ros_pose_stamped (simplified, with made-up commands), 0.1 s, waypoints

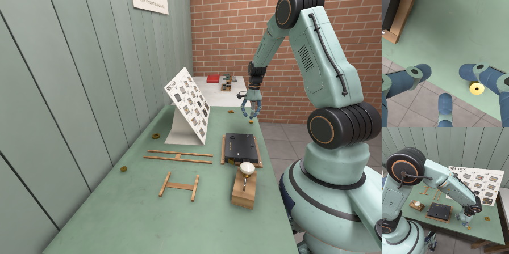R 156 -424 89, 2 13 -99, 1 -99 -13, 38, tips 0 -27 147, 23 13 146, -23 13 147. Base. Camera 290 495 524, 20 -85 -49, -98 -20 -6
pose: {position: {x: 0.1559, y: -0.4244, z: 0.0886}, orientation: {x: -0.998, y: -0.003, z: -0.010, w: 0.066}}
gripper: {position: 0.0377}
thumb: {thumb_x: 0.0000, thumb_y: -0.0270, thumb_z: 0.1466}
index: {index_x: 0.0230, index_y: 0.0133, index_z: 0.1464}
middle: {middle_x: -0.0234, middle_y: 0.0134, middle_z: 0.1469}
base: {forward: 0.0000, left: 0.0000, turn_left: 0.000}

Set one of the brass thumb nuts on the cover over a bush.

pose: {position: {x: 0.1536, y: -0.4338, z: 0.0891}, orientation: {x: -0.998, y: -0.005, z: -0.011, w: 0.068}}
gripper: {position: 0.0380}
thumb: {thumb_x: 0.0000, thumb_y: -0.0272, thumb_z: 0.1466}
index: {index_x: 0.0229, index_y: 0.0137, index_z: 0.1471}
middle: {middle_x: -0.0237, middle_y: 0.0136, middle_z: 0.1470}
base: {forward: 0.0004, left: 0.0007, turn_left: 0.000}
